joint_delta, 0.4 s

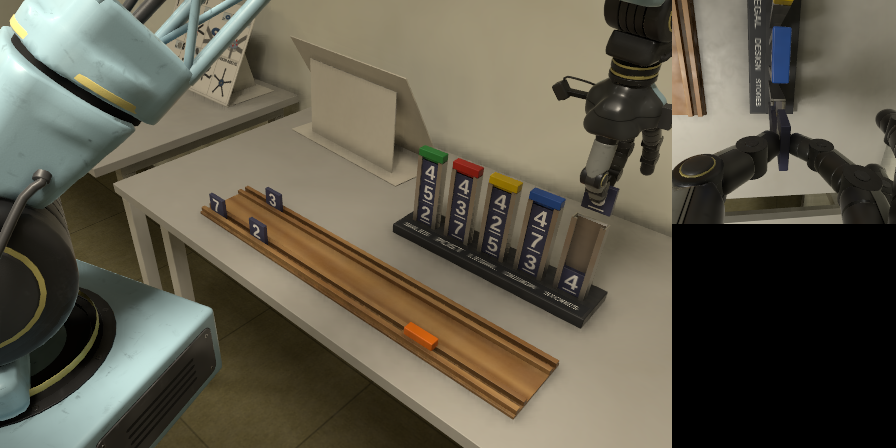R joints 36 44 4 84 -2 46 -13, 736 -430 240, 11 -4 -99, 94 -32 11, 2, tips 0 -14 175, 30 94 176, 0 11 177, -30 96 176. Torso joints 547. Camera -118 -383 678, 74 36 -56, 43 -90 0

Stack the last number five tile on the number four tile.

R501515502500503491498498t500522489i500500500m500467481r500500500
